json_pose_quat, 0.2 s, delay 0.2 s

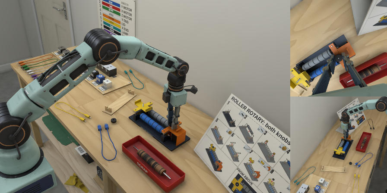R 653 -75 95, 0 0 -100, -27 -96 0, 26. Base. Camera -72 -739 888, 54 63 -56, 77 -64 2
{"arm": {"position": [0.653, -0.075, 0.095], "rotation": [0.000, -0.991, 0.134, -0.001], "gripper": 0.026}, "base": [0.000, 0.000, 0.000]}

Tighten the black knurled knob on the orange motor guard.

{"arm": {"position": [0.653, -0.074, 0.096], "rotation": [0.000, -0.846, 0.534, -0.001], "gripper": 0.000}}
